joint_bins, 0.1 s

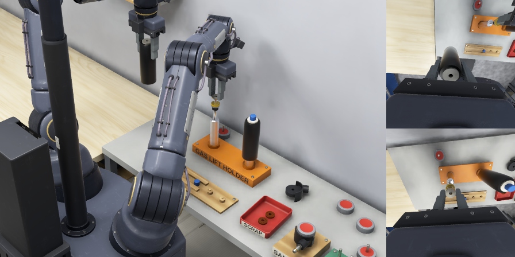R joints -41 62 -24 50 3 80 27, 562 70 229, 0 0 -100, -1 -100 0, 25. L joints -14 13 -7 86 -19 84 9, 442 246 353, 0 0 -100, -1 -100 0, 50. Torso joints 541. Base. Camera -648 -991 1240, 59 56 -58, 70 -72 1

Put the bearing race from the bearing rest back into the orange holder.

128 128 128 129 128 127 128 0 128 128 128 128 128 128 128 92 128 128 128 128
